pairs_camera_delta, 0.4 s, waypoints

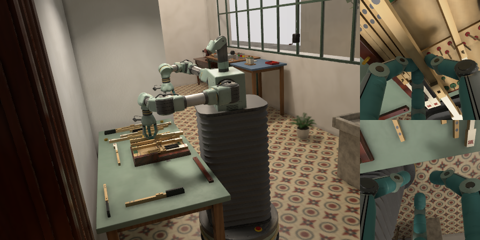R -79 -125 2158, 12 94 31, 45 -33 83, 32, tips 0 -24 147, 20 12 147, -21 12 146. L -178 105 1825, 9 93 35, -26 -32 91, 6, tips 0 15 146, 6 -7 143, -5 -7 143. Base. Camera 771, -12 -94 -31

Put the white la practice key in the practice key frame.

R: position x=+0 y=+0 z=+0 grip=+1 thumb thumb_x=+0 thumb_y=+0 thumb_z=+0 index index_x=+0 index_y=+0 index_z=+0 middle middle_x=+0 middle_y=+0 middle_z=+0 | L: position x=-2 y=+21 z=+54 rotation rx=+0.3 ry=-0.1 rz=+0.2 grip=-6 thumb thumb_x=+0 thumb_y=-18 thumb_z=-10 index index_x=-15 index_y=+12 index_z=-11 middle middle_x=+15 middle_y=+13 middle_z=-12 | base forward=+0 left=+0 turn_left=+0.0
